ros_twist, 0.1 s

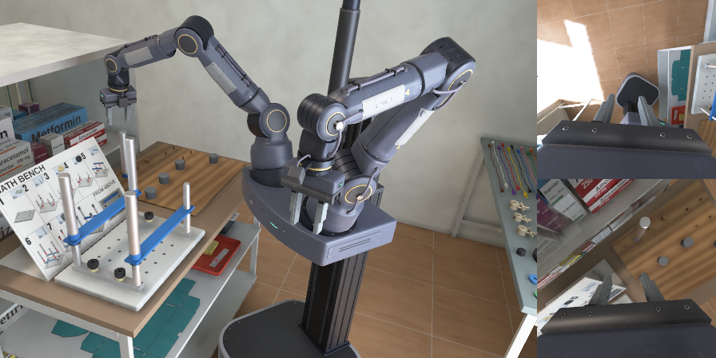R 438 -596 1032, 2 -24 -97, -99 -14 1, 52. L 296 338 1139, 0 0 -100, 43 -90 0, 42. Base. Camera 765 898 1618, -48 -74 -47, -86 51 8

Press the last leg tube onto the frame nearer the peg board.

right_twist: {linear: {x: -0.079, y: -0.206, z: -0.091}, angular: {x: -0.01, y: -0.01, z: -0.24}}
right_gripper: {position: 0.052}
left_twist: {linear: {x: 0.000, y: 0.000, z: 0.000}, angular: {x: 0.00, y: 0.00, z: 0.00}}
left_gripper: {position: 0.042}
cmd_vel: {linear: {x: 0.000, y: 0.000}, angular: {z: 0.00}}
